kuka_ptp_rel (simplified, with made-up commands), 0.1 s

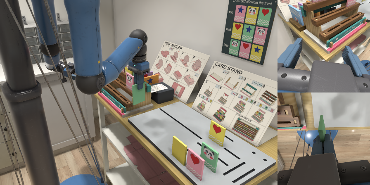R joints -21 -9 120 0 -111 17, 352 -114 205, 1 0 -100, 6 -100 0, 7. L joints 76 4 59 60 -111 -139, 304 376 119, 65 -71 -25, -76 -62 -19, 94. Torso joints 828. Base. Camera -253 -914 666, 54 72 -44, 80 -61 -1

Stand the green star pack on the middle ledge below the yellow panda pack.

R: PTP_REL {A1 -2.27, A2 0.72, A3 -0.43, A4 0.06, A5 -0.14, A6 -1.80}
R: GRIP(4.4)
